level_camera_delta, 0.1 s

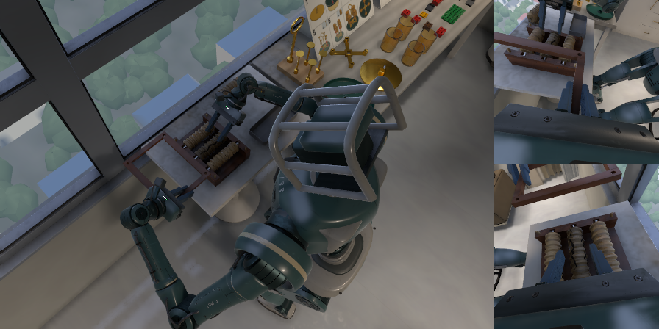R -73 1121 699, -52 64 -56, -72 1 69, 48. L -149 1089 461, 57 56 60, 72 1 -70, 16. Base. Camera 1977, 3 89 46, 100 -4 0

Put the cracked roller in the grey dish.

R489513485500500500500 L500500500500500500484 B500500500
